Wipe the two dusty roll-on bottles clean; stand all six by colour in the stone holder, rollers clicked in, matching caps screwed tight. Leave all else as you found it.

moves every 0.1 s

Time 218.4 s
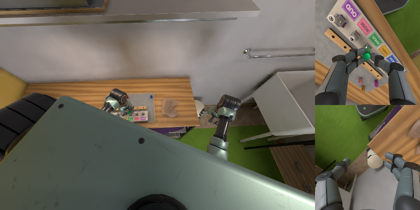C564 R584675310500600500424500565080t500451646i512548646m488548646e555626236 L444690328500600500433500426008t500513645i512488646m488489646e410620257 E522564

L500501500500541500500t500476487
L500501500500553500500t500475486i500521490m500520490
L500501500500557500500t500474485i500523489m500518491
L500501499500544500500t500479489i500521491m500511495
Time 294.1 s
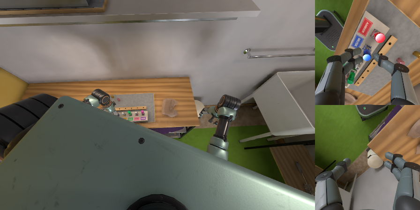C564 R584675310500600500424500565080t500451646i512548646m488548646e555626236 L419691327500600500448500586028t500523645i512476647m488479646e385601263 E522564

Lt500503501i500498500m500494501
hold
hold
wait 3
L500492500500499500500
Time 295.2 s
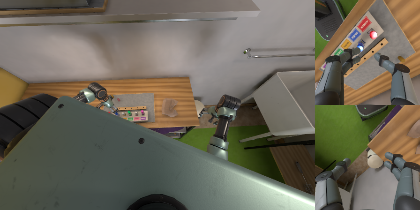C564 R584675310500600500424500565080t500451646i512548646m488548646e555626236 L417683332500600500428500569032t500525645i512476647m488476647e380594269 E522564

L485498533500448500500
L485500533501447500500
L485501532501448500500
L485501532500447500500
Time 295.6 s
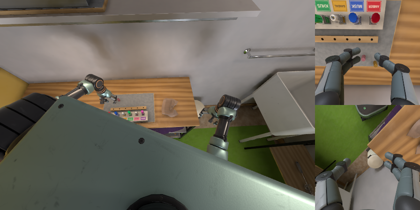C564 R584675310500600500424500565080t500451646i512548646m488548646e555626236 L410682348500600500401500490032t500525645i512476647m488476647e383597277 E522564

L485500532500448500500
L485500533501448500500
L485501533501448501500
L485503533500448501500
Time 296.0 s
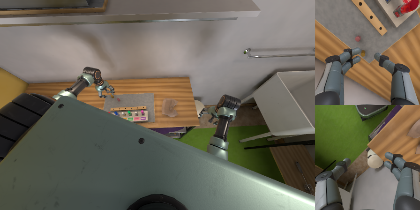C564 R584675310500600500424500565080t500451646i512548646m488548646e555626236 L403682362500600500436500423032t500525645i512476647m488476647e390602285 E522564

L485505533500447500500
L489518525501459500500
L493534513501478501500
L498540503501492501500
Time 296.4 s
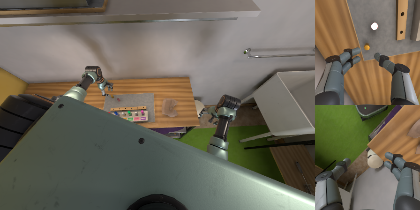C564 R584675310500600500424500565080t500451646i512548646m488548646e555626236 L399692371500600500480500402032t500525645i512476647m488476647e402606296 E522564

L500532500
L500520499
L500508499
hold
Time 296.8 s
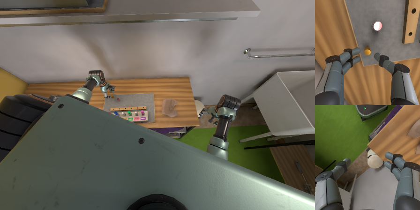C564 R584675310500600500424500565080t500451646i512548646m488548646e555626236 L399699371500600500481500402032t500525645i512476647m488476647e407608299 E522564

L500501498500500500500
hold
L500500499
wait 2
L500501499
L500507499
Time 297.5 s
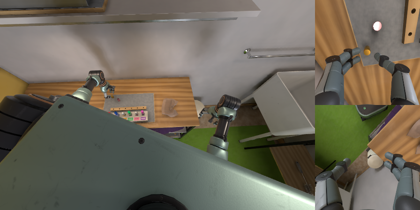C564 R584675310500600500424500565080t500451646i512548646m488548646e555626236 L399699371500600500481500402032t500525645i512476647m488476647e407608299 E522564

L500513499
L500514500
L500513500
hold
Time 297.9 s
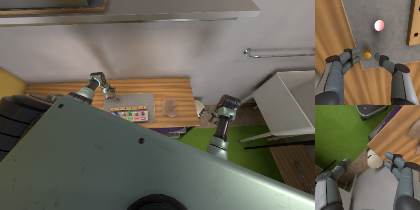C564 R584675310500600500424500565080t500451646i512548646m488548646e555626236 L399704371500600500481500402032t500525645i512476647m488476647e411609302 E522564

L500503499
hold
hold
Lt500496500i500505500m500504500
Lt500495500m500505500
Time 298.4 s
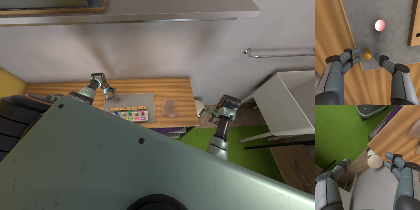C564 R584675310500600500424500565080t500451646i512548646m488548646e555626236 L399705371500600500481500402031t500524645i512477647m488476647e412609303 E522564

Li500505500m500505500
Lt500495500i500506500m500505500
Lt500496500i500505500m500505500
Lt500496500i500506500m500505500
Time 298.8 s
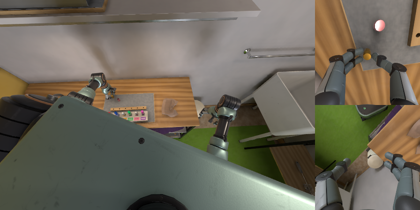C564 R584675310500600500424500565080t500451646i512548646m488548646e555626236 L399705371500600500481500402018t500518645i512483647m488482647e412609303 E522564

Lt500496500i500506500m500505500
Lt500496500i500506500m500505500
Lt500498500i500506500m500505500
Li500502499m500501499
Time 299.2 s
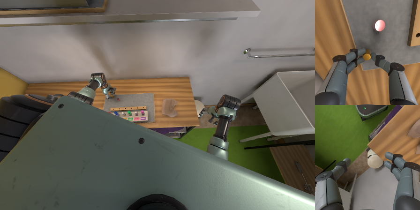C564 R584675310500600500424500565080t500451646i512548646m488548646e555626236 L399705371500600500481500402012t500516646i512488648m488486647e412609303 E522564

Lt500495498i500504498m500503498
Lt500490496i500506497m500506497
Lt500488495i500508496m500508497
hold
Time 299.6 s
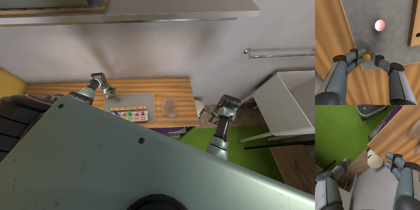C564 R584675310500600500424500565080t500451646i512548646m488548646e555626236 L399705371500600500481500402009t500514645i512489647m488487646e412609302 E522564

Li500508497m500509497
hold
hold
L500489499
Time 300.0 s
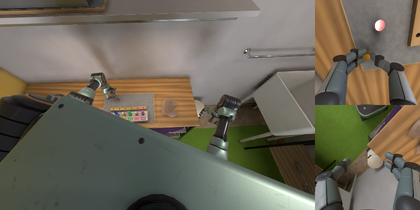C564 R584675310500600500424500565080t500451646i512548646m488548646e555626236 L399705371500600500481500402009t500514645i512490646m488487646e412609302 E522564

L500477499
L499466499
L500460498
L502457497500496500500
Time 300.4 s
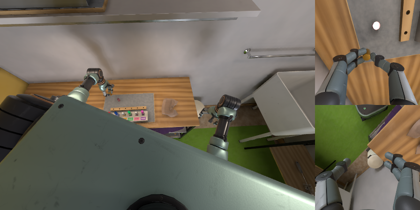C564 R584675310500600500424500565080t500451646i512548646m488548646e555626236 L399692371500600500481500402009t500514645i512490646m488487646e403607296 E522564

L505460493500490500500
L511473485499477499500
L517488477499464499500
L520497474500457499500
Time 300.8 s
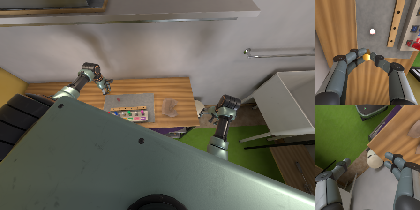C564 R584675310500600500424500565080t500451646i512548646m488548646e555626236 L403680366500600500512500401009t500514645i512490646m488487646e393602289 E522564

L521500472500454499500
L520501473500454499500
L520501472499453500500
L520501473499454500500
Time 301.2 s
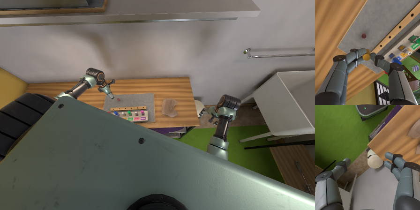C564 R584675310500600500424500565080t500451646i512548646m488548646e555626236 L412680354500600500571500430009t500514645i512490646m488487646e388601281 E522564

L521501472500453499500
L522500471500452499500
L521500472499453500500
L521501471499451500500
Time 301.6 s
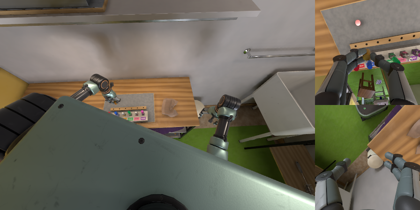C564 R584675310500600500424500565080t500451646i512548646m488548646e555626236 L421680342500600500600499491009t500514645i512490646m488487646e386601274 E522564

L522501471499450500500
L522501471499451500500
L520505474499457500500
L514512480500469500500
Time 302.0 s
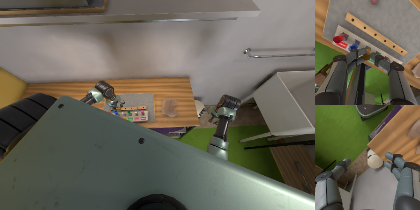C564 R584675310500600500424500565080t500451646i512548646m488548646e555626236 L429680332501600499586500551008t500514645i512490646m488487646e388604266 E522564

L509517488500481500500
L504517495500491500500
L501513499500496500500
hold
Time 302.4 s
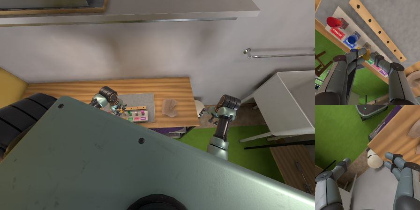C564 R584675310500600500424500565080t500451646i512548646m488548646e555626236 L432687328501600499570500571008t500514645i512490646m488487646e393609261 E522564

hold
hold
L500506499t500488495i500508497m500511496
L500511499500504500500t500481491i500513494m500516493
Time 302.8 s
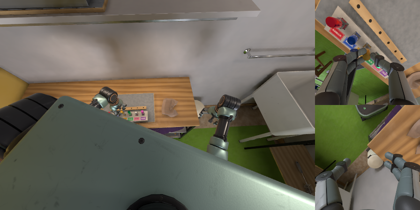C564 R584675310500600500424500565080t500451646i512548646m488548646e555626236 L432688328501600499570500571008t500514645i512490646m488487646e394610261 E522564

L501509499500524500500t500480490i500514494
L501504499501545500500i500514494m500517493
L501502499501556500500
L500502498501558500500
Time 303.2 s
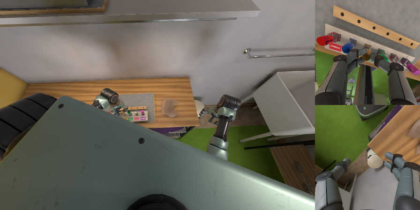C564 R584675310500600500424500565080t500451646i512548646m488548646e555626236 L432690328500600500597500526007t500513645i512491646m488487646e396611260 E522564

L500502498500560500500
L500502498500559500500
L500502498500558500500
L499502498500559500500
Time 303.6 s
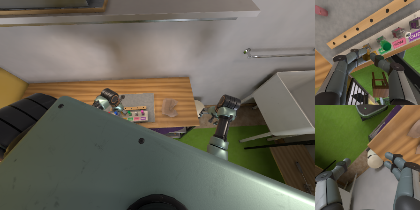C564 R584675310500600500424500565080t500451646i512548646m488548646e555626236 L432690327500600500588500453007t500513644i512491646m488487646e396611260 E522564

L499502499500559500500
L499502499500558500500
L499502499500559500500
L499502499500560500500
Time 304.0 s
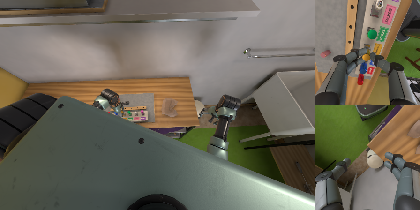C564 R584675310500600500424500565080t500451646i512548646m488548646e555626236 L432690327500600500511500401007t500513644i512491646m488487646e396611260 E522564

L499502499500558500500
L499502499500558500500
L499502499500559500500
L499502500500558500500
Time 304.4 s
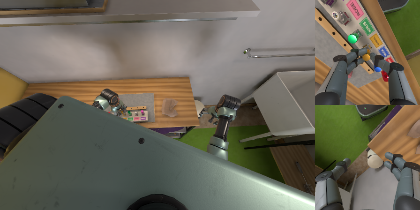C564 R584675310500600500424500565080t500451646i512548646m488548646e555626236 L432690327500600500433500426007t500513644i512491646m488487646e395611259 E522564

L499502500500559500500
L500502500500559500500
L500502500500560500500
L500502500500559500500
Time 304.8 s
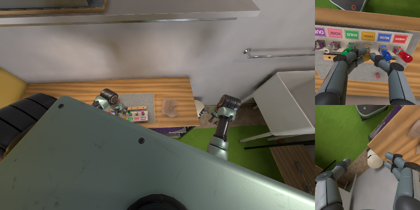C564 R584675310500600500424500565080t500451646i512548646m488548646e555626236 L432690327500600500400500502007t500513644i512491646m488487646e395611260 E522564

L500502500500559501500
L500502500500559501500
L500502500500559500500
L500503500500559500500
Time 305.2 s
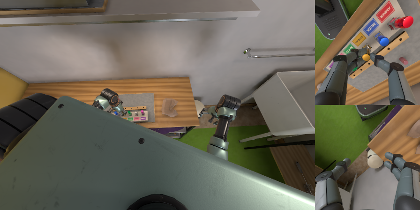C564 R584675310500600500424500565080t500451646i512548646m488548646e555626236 L432690327500600500428500569007t500513644i512491646m488487646e396611260 E522564

L500503500500559500500
L501502499500558500500
L501502499500559500500
L500502499500541500500
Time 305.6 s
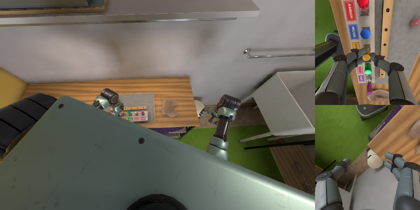C564 R584675310500600500424500565080t500451646i512548646m488548646e555626236 L432690328500600500516500599007t500513644i512491646m488487646e396611260 E522564

L500502499500518500500i500512495m500518492
hold
hold
Lt500483492i500511496m500516493
L500502499500499500500t500492497i500505498m500507497
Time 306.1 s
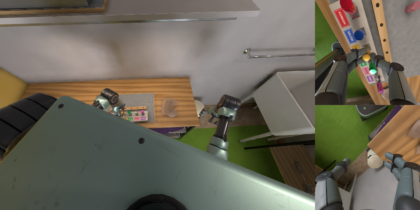C564 R584675310500600500424500565080t500451646i512548646m488548646e555626236 L432690328500600500532500595007t500513644i512490646m488487646e396612260 E522564

Lt500501500i500499500m500499500
L500502499500495500500t500502500i500498500m500498500
L500502499500475500500t500503500i500497500m500497500
L500502499500454500500t500503500i500496500m500496500
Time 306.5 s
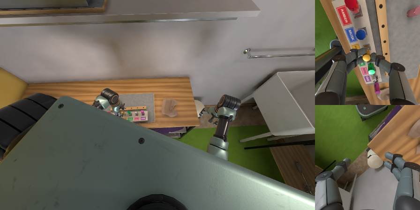C564 R584675310500600500424500565080t500451646i512548646m488548646e555626236 L432690328500600500516500599012t500516645i512489646m488485646e396612260 E522564

L499501499500444500500t500506500i500490500m500494500
L499501499500442500500t500506500
L500500499500442500500t500504500
L500500499500443500500
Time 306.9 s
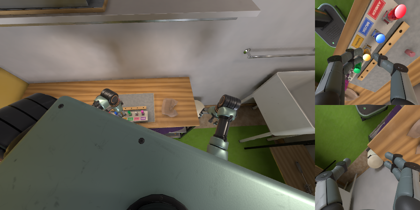C564 R584675310500600500424500565080t500451646i512548646m488548646e555626236 L432690327500600500446500584024t500521645i512481646m488480646e396611260 E522564

L500500499500442500500
L500501499500442500500
L500501499500442500500
L500501499500442500500
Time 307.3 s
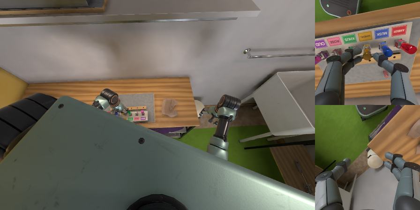C564 R584675310500600500424500565080t500451646i512548646m488548646e555626236 L432690327500600500401500516026t500522645i512479646m488479646e396611260 E522564

L500500499500441500500
L500500499500441500500
L500501498500443500500
L500501499500442500500
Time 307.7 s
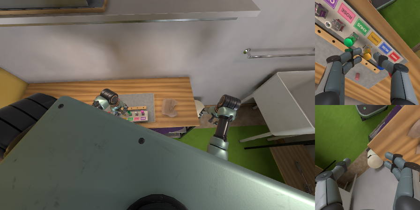C564 R584675310500600500424500565080t500451646i512548646m488548646e555626236 L432690327500600500431500427026t500522645i512479646m488479646e395611259 E522564

L501500499500442500500
L501500499500443500500
L501501499500443500500
L501501499500441500500
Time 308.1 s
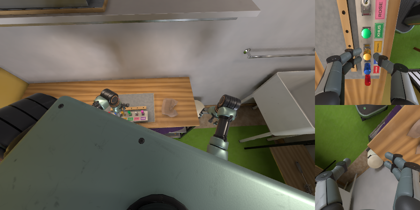C564 R584675310500600500424500565080t500451646i512548646m488548646e555626236 L432690327500600500509500400026t500522645i512479646m488479646e396611259 E522564

L501500500500441500500
L501500500500441500500
L500501500500443500500
L500501500500442500500
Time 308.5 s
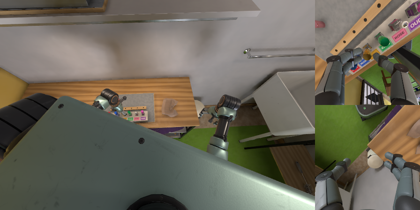C564 R584675310500600500424500565080t500451646i512548646m488548646e555626236 L432690327500600500582500442026t500522645i512479646m488479646e396611259 E522564

L500500500500443500500
L500500500500441500500
L500501500500443500500
L500501500500442500500
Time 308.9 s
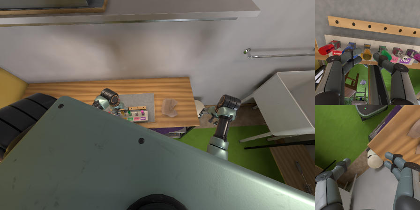C564 R584675310500600500424500565080t500451646i512548646m488548646e555626236 L432690327500600500597500523026t500522645i512479646m488479646e396611260 E522564

L500500499500443500500
L500500499500462500500
L500501499500484500500
hold
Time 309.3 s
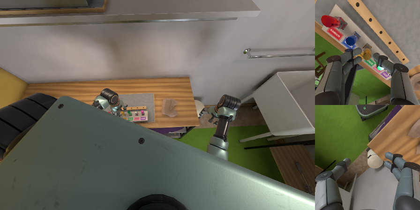C564 R584675310500600500424500565080t500451646i512548646m488548646e555626236 L432690327500600500570500571026t500522645i512479646m488479646e396611260 E522564

hold
Lt500499500i500501500m500502500
Lt500496500i500504500m500504500
Lm500504500
L500500500500505500500t500496500m500504500
L500501499500525500500t500496500i500504500m500504500
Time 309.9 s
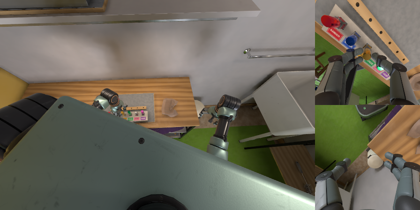C564 R584675310500600500424500565080t500451646i512548646m488548646e555626236 L432690327500600500572500569019t500518645i512482646m488483646e396611260 E522564

L501501499500546500500m500504500
L501501499500557500500t500496500i500504500m500504500
L500501499501558500500t500496500i500504500m500505500
L500501499501559500500t500501500m500505500
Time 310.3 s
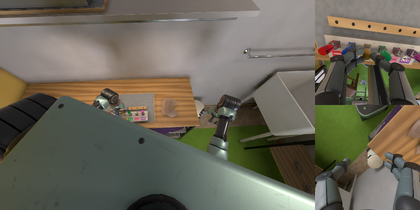C564 R584675310500600500424500565080t500451646i512548646m488548646e555626236 L432690327500600500600500501012t500515645i512485646m488486647e396611260 E522564

L500501499500558500500t500498499i500501500m500502499
L500501499500559500500t500489495i500506497m500507496
L500501499500557500500t500480491i500511495m500511494
L499501499500557500500t500479490i500514494m500514494
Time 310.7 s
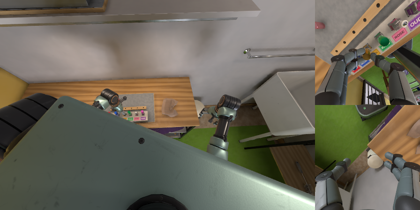C564 R584675310500600500424500565080t500451646i512548646m488548646e555626236 L432690327500600500566500425009t500513644i512487646m488488646e396611259 E522564

L500501499500557500500t500481491m500515494
L500501499500558500500i500514494
L500501499500558500500
L499501499500558500500
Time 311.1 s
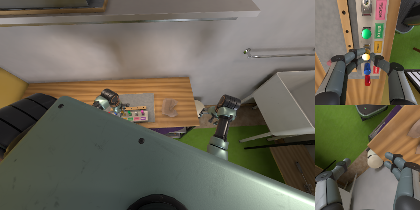C564 R584675310500600500424500565080t500451646i512548646m488548646e555626236 L432690327500600500489500401008t500512644i512487646m488488646e396611259 E522564

L499501499500559500500
L499501500500559500500
L500501500500558500500
L500501500500557500500
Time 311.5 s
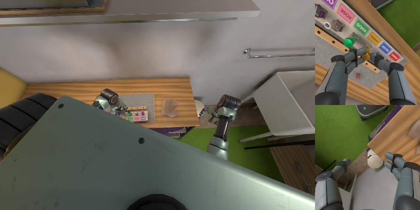C564 R584675310500600500424500565080t500451646i512548646m488548646e555626236 L432690327500600500423500436008t500512644i512487646m488488646e396611260 E522564

L500501500500557500500
L500501500500558500500
L500501500500558500500
L500501500500558500500
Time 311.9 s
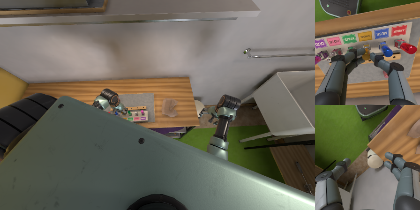C564 R584675310500600500424500565080t500451646i512548646m488548646e555626236 L432690327500600500403500526008t500512644i512487646m488488646e396611260 E522564

L500501500500558500500
L501501499500558500500
L501501499501557500500
L501501499501558500500
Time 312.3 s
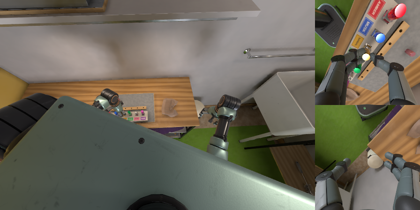C564 R584675310500600500424500565080t500451646i512548646m488548646e555626236 L432690327500600500456500590008t500512644i512487645m488488646e396611260 E522564

L500501499500558500500
L500501499500557500500
L500501500500539500500
hold
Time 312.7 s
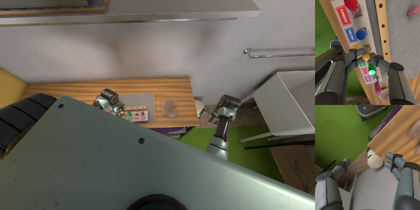C564 R584675310500600500424500565080t500451646i512548646m488548646e555626236 L432690327500600500529500596008t500512644i512487645m488488646e396611260 E522564

L500501499500503500500t500487494i500511496m500512495
Lt500488495i500509497m500511496
hold
Lt500490496i500508497m500509497
L500501500t500496499i500504499m500504499
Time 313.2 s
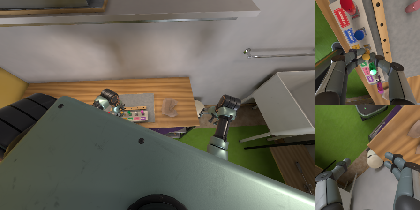C564 R584675310500600500424500565080t500451646i512548646m488548646e555626236 L432690327500600500532500595009t500513645i512487646m488488646e396611260 E522564

Lt500501500i500499500m500499500
Lt500502500i500498500m500498500
L500501499500498500500t500502500i500497500m500497500
L500501499500480500500t500503500i500496500m500496500
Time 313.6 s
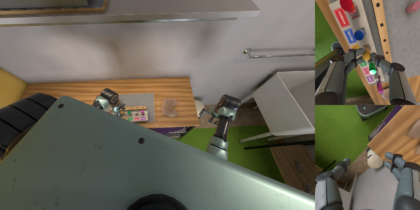C564 R584675310500600500424500565080t500451646i512548646m488548646e555626236 L432690327500600500531500595013t500515645i512485646m488485646e396611260 E522564

L500501499500459500500t500506500i500494500m500493500
L500501499500446500500i500496500m500495500
L500500499500442500500
L499500499500442500500i500499500
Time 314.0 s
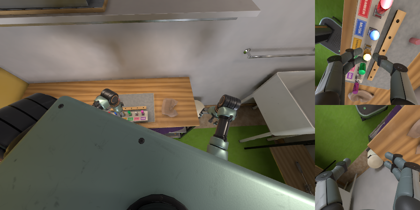C564 R584675310500600500424500565080t500451646i512548646m488548646e555626236 L432690327500600500461500592024t500521645i512480646m488480646e396611260 E522564

L499500499500443500500t500501500m500499500
L500501499500441500500
L500501499500442500500
L500501499500441500500
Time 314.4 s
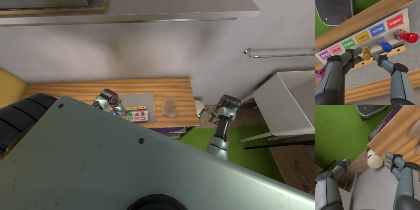C564 R584675310500600500424500565080t500451646i512548646m488548646e555626236 L432690327500600500405500531025t500522645i512480646m488479647e396611260 E522564

L500500499500442500500
L500500499500441500500
L500500499500443500500
L501501499500450500500
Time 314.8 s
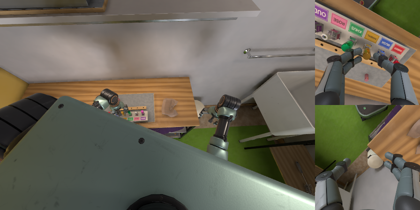C564 R584675310500600500424500565080t500451646i512548646m488548646e555626236 L432690327500600500414500449025t500522645i512480646m488479647e395611260 E522564

L501501499500470500500
hold
hold
Lt500499500m500501500
Lt500496500i500504500m500505500
